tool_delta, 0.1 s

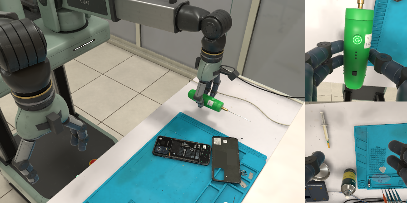R -183 445 351, 0 100 0, 63 0 78, 88, tips 0 -53 146, 12 52 147, -12 52 147. L 159 573 677, 0 100 0, -58 0 -81, 28, tips 0 23 145, 12 -22 146, -12 -22 146. Camera 648, 0 65 76, 100 0 0

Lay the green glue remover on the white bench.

R500500500500500500501t500500500i500500500m500500500 L506444521500500507485t500485495i500511497m500512496
